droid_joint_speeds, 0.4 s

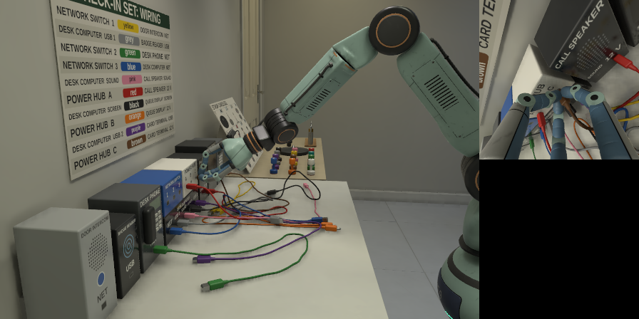R joints 15 18 106 -57 -24 -134, 650 -89 109, 84 11 -52, -52 -6 -85, 3, tips 0 -3 143, 11 5 145, -11 5 145. Torso joints 115. Base. Camera 354 903 381, 18 -96 -22, -98 -19 -1

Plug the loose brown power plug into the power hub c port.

[-0.01, 0.02, -0.04, -0.03, 0.02, 0.04, 0.93, 0.000, 0.014, -0.012, 0.014, -0.008, 0.014, -0.010, -0.005, 0.009, 0.000, 0.000, 0.000, 0.000]
